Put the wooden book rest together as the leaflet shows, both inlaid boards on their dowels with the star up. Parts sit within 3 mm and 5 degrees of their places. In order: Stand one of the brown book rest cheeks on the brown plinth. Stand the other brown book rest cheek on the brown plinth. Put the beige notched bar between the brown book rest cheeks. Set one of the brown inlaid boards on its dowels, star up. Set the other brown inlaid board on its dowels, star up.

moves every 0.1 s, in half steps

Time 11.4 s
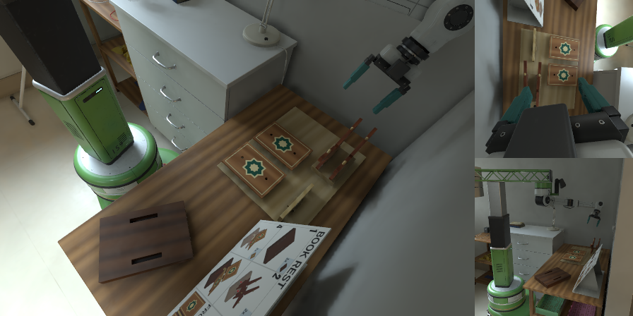C556 R591606373457589485419469550094e541550417

E372514
E383513
E408510
E443506
hold
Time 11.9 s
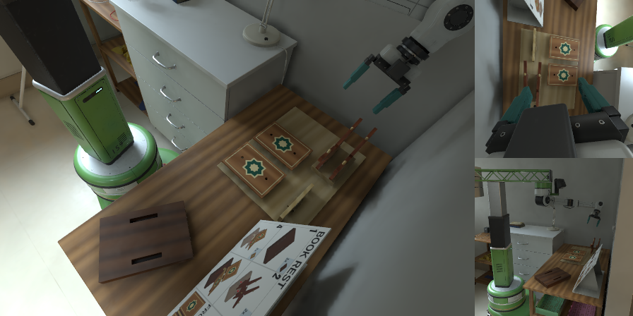C556 R591606373457589485419469550094e541550417

hold
hold
hold
hold
hold
R507508500500502496460
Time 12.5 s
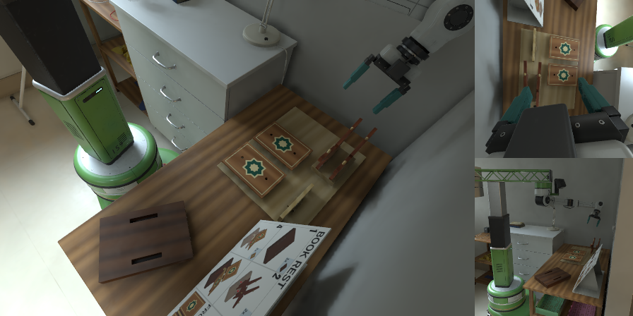C556 R591606374457589485419470550094e541550417

R517520499501506491460
R529534499502510485460
R538546500506512480500
R548558499507516474460
R556564498507518471460
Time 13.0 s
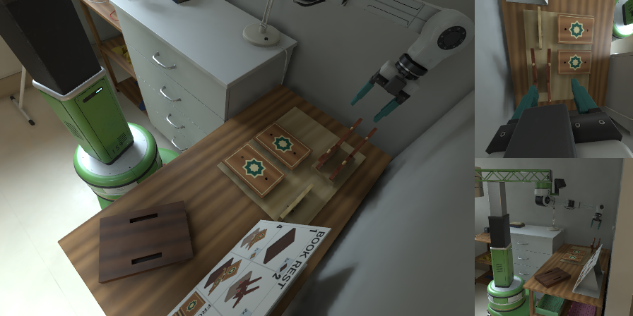C556 R601618373472596493421481558063e543553413

R558566499505518470500
R558568499506518468500
R555576499505518470500e502522478
R549582498505516473500
R536580499504512479500
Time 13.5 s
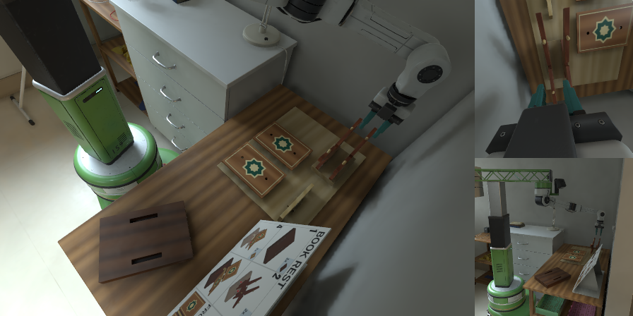C556 R615639373496600500428497570036e544559405

R520572498501506487500
R510554499
R504536500501502498500
R502518501
hold
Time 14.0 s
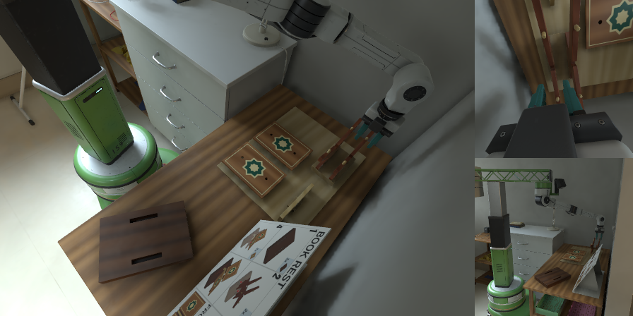C556 R617649373500600500430500571036e543566399

hold
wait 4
R496514495
R492532490
R485554486
R484568485
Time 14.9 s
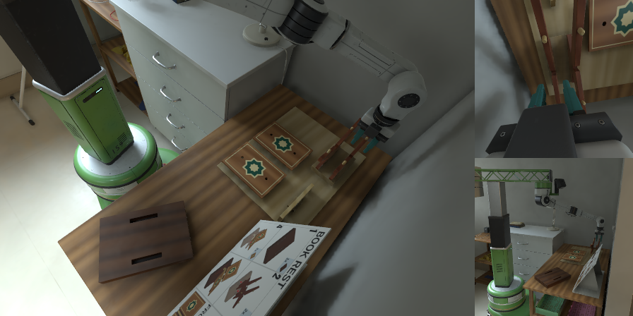C556 R616654371500600500430500571036e543569397

R487570487
R495564492498500499500
R498550499
R498536499
R500518500501500498500
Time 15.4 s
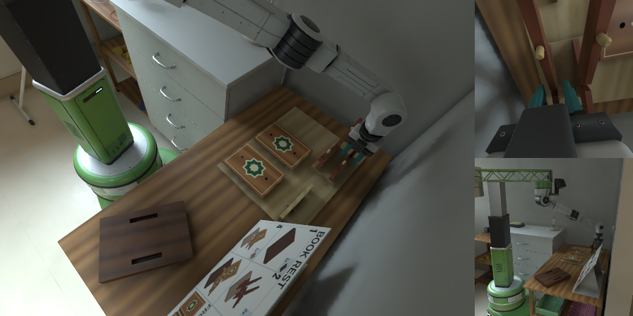C556 R614671369500600499430500571036e541577384

R500508500
hold
R501498498500500500464
R500498500
hold
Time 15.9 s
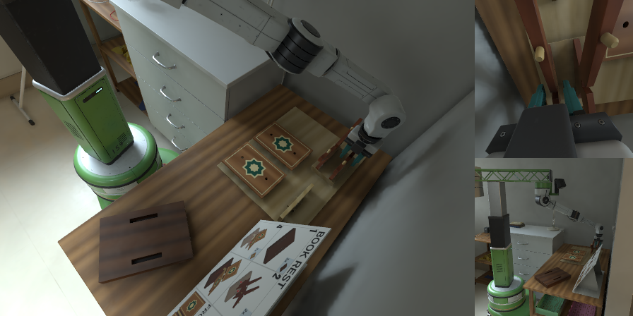C556 R614672369500600500430500571036e541578382

hold
hold
hold
hold
hold
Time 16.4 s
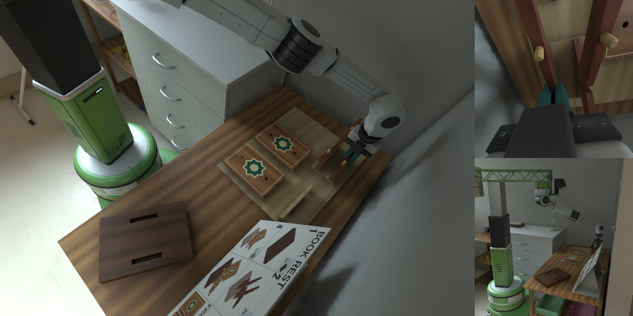C556 R614672369500600500430500571012e541578382

hold
hold
R500484500
R500464500
R500438500
R498420499e508456574
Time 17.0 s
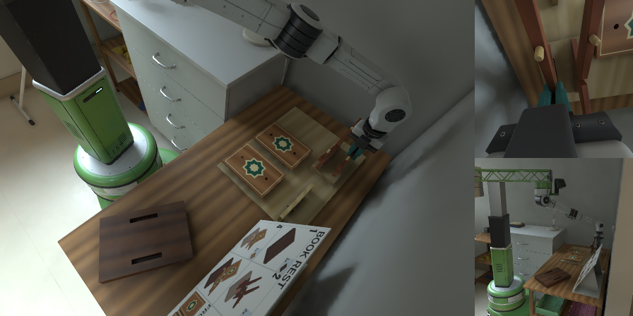C556 R614663369501600500430500571012e541575392

R497402501e510444570
R494392501e507442564
R484390495e501442562
R469396490499502502500e496444562
R444414483499506502500e489454566
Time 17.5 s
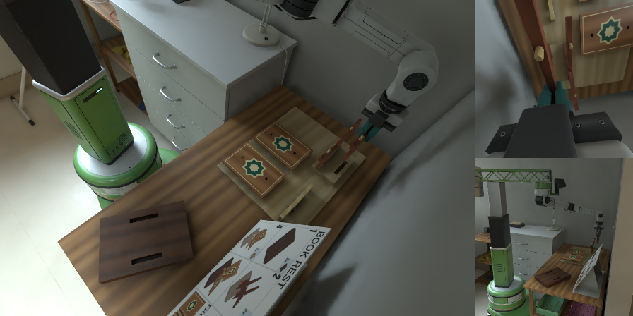C556 R610638368501600500430500572012e542560411

R423432475499508502500e483464565
R406458469499508502500e480476558
R396478467501508503500
R394492466501508503500
R394496466499510502500
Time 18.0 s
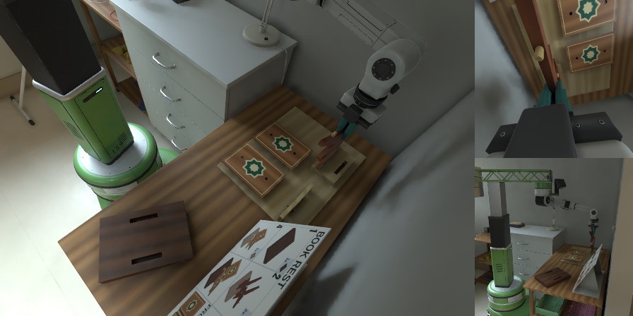C556 R583628360500600500436500577012e537554425

R394498466499510502500
R394498466500508500500e490500515
R392500465499508502500e495498508
R394500466499510502500
R394500466501510503500
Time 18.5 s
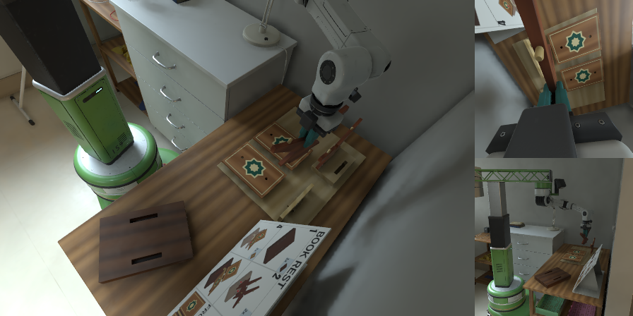C556 R555628351501600500443501582012e534555430

R392498465502510501500
R394498466500508500500
R394498466499508502500
R394500466499510502500
R394500466500510500500e520514454
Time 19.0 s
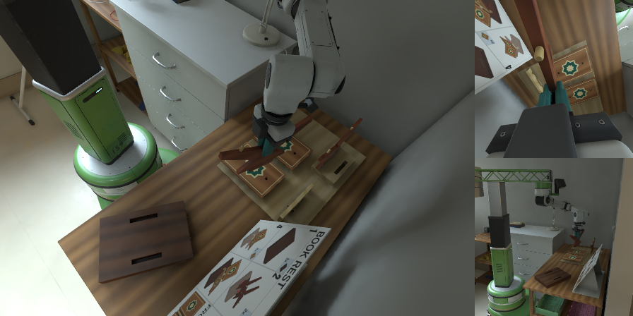C556 R526629342500600499450501587012e536559425

R396498467502508501500
R396498467502508501500
R396498467499510502500
R393498467499510502500
R393500467500510500500
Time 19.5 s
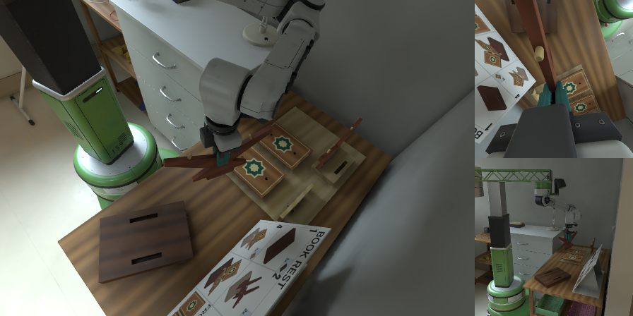C556 R498628333500600500458500591012e542566406

R396500467500510500500
R396498467502508501500
R396498467502508501500e489544368
R394498466499510502500e485518353
R394500469499510502500e475508349
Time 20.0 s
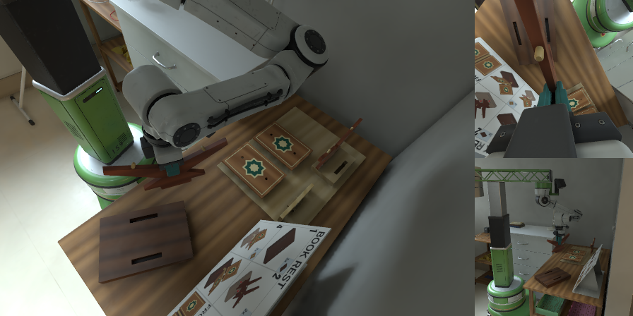C556 R472628325500600500465500594012e541576371

R394506469500510500500e461502345
R397514468500508500500e444514360
R409538471499508502500e436534400
R424564478499506502500e440548438
R450586485499504502500
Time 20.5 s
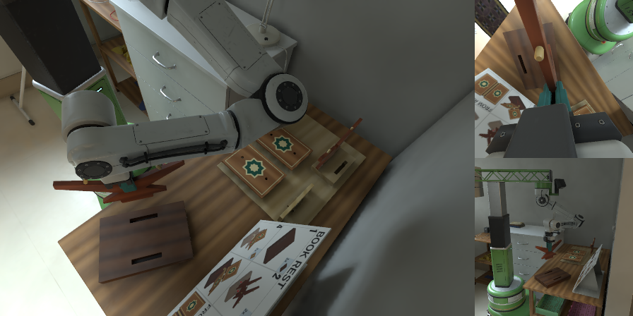C556 R445639317500600500472500596012e526583339

R473596490
R490594496
R498582499500502500500e487536527
R500560500e489530524
R500538500
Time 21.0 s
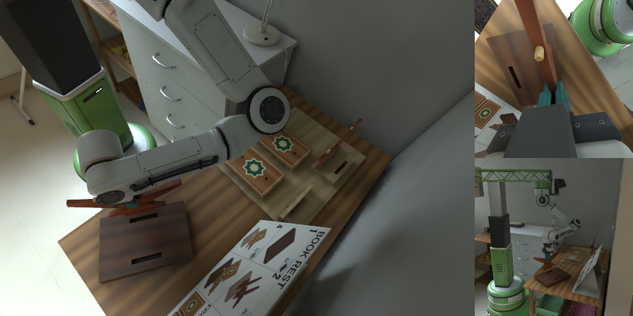C556 R443661316500600500474500596012e521593343

R502518501
hold
hold
hold
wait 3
R503502492500498500500
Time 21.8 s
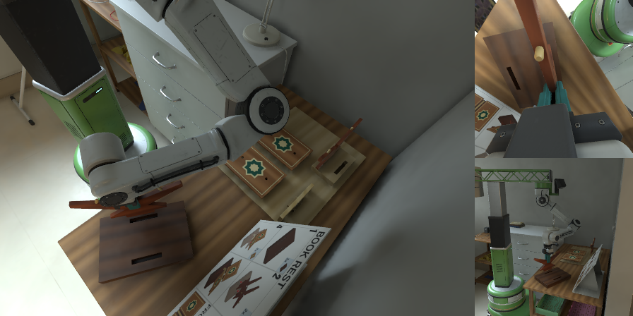C556 R443662316500600500473500596012e521594344

R507508485
R505512489
R503512495
R500514500
R500518500
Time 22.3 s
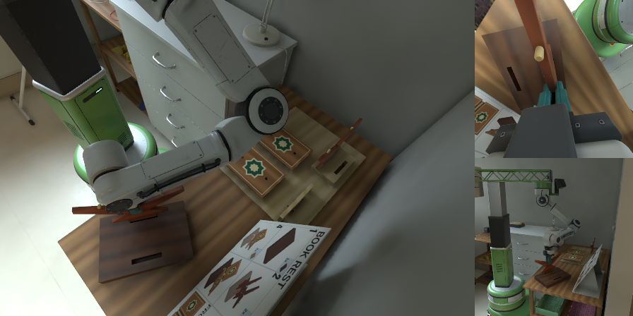C556 R444666315500600500473500596012e521594345

R500520500
R500520500
R500520500
R500518500
R500510500
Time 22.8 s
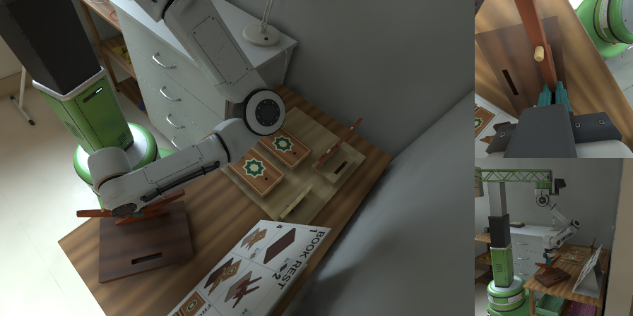C556 R444671314500600500473500596012e520596345

hold
hold
hold
R500500500500500500524
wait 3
R500498500
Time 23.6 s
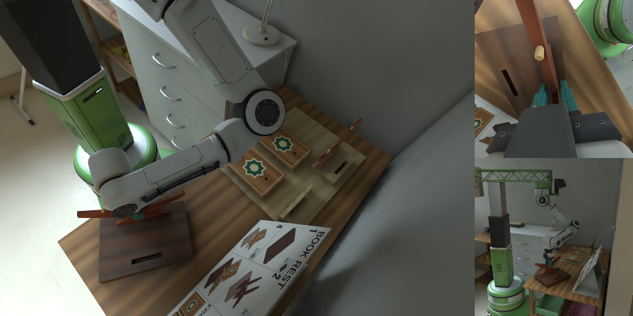C556 R444672314500600500473500596032e520596346

hold
hold
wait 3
R500484500
R500466500
R499442502
